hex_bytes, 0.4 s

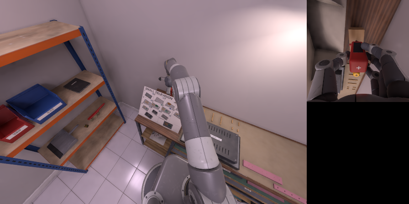R 159 702 675, 11 99 -1, 34 -3 94, 36, tips 0 -31 175, 30 17 178, 0 28 178, -30 4 177. Base. Head 28 52. Camera 1743, 0 79 62, 100 0 0

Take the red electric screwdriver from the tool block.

77A803444800800800DCD8008687CB8007E17EE8007AE7DE8007C67D7800800800800800
